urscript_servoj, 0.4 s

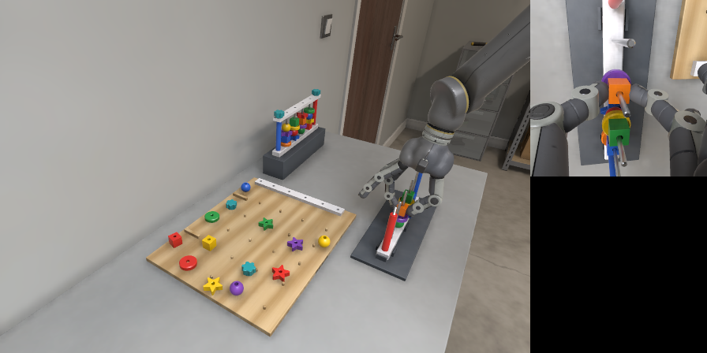R joints 50 31 17 118 -3 35 -43, 484 -236 98, 15 14 -98, 98 -13 13, 19, tips 0 -22 176, 30 94 176, 0 20 178, -30 94 176. Torso joints 778. Base. Camera 469 536 595, 40 -76 -52, -88 -47 1
servoj([0.8731, 0.5370, 0.2915, 2.0575, -0.0499, 0.6084, -0.7506])
rq_move(223)
set_thumb([0.000, -0.022, 0.176])
set_index([0.030, 0.094, 0.176])
set_middle([0.000, 0.020, 0.178])
set_ring([-0.030, 0.094, 0.176])
set_torso([0.778])
set_base([0.000, 0.000, 0.0000])

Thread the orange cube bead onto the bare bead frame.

servoj([0.8732, 0.5382, 0.2917, 2.0597, -0.0481, 0.5999, -0.7495])
rq_move(208)
set_thumb([0.000, -0.027, 0.176])
set_index([0.030, 0.095, 0.176])
set_middle([0.000, 0.025, 0.178])
set_ring([-0.030, 0.095, 0.176])
